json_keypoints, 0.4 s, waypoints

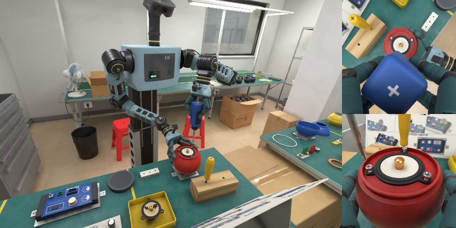R 432 -55 98, 95 -1 -31, -1 -100 0, 112, tips 19 -64 131, 19 67 129, -19 71 128, -19 -69 129. L 437 -11 303, 13 -25 -96, -93 -38 -3, 30, tips 19 21 129, 19 -25 131, -19 -16 129, -19 12 127. Base. Camera 897 -499 614, -72 54 -43, 58 81 4
{"right": {"points": [318.4, -54.0, 135.8, 433.0, 11.0, 98.7, 431.9, -120.7, 98.3], "thumb": [19.5, -63.7, 130.6], "index": [18.6, 67.4, 129.5], "middle": [-18.6, 71.3, 127.6], "ring": [-18.6, -68.6, 129.1]}, "left": {"points": [422.2, 18.6, 418.2, 414.5, -20.7, 302.4, 460.5, -2.0, 303.6], "thumb": [19.4, 21.3, 129.1], "index": [18.6, -24.6, 130.6], "middle": [-18.6, -15.5, 128.5], "ring": [-18.6, 12.0, 126.8]}, "base": [0.0, 0.0, 0.000]}

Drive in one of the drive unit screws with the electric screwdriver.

{"right": {"points": [319.4, -54.6, 135.5, 434.1, 4.1, 98.2, 432.6, -116.1, 97.8], "thumb": [18.8, -32.0, 134.3], "index": [18.6, 19.4, 133.5], "middle": [-18.6, 22.4, 133.5], "ring": [-18.6, -23.9, 134.4]}, "left": {"points": [423.3, 17.1, 418.7, 422.6, -19.4, 303.1, 454.8, -6.3, 304.0], "thumb": [17.6, -0.8, 120.1], "index": [20.6, 11.5, 113.6], "middle": [-16.6, 11.5, 112.5], "ring": [-16.6, -11.0, 113.8]}}
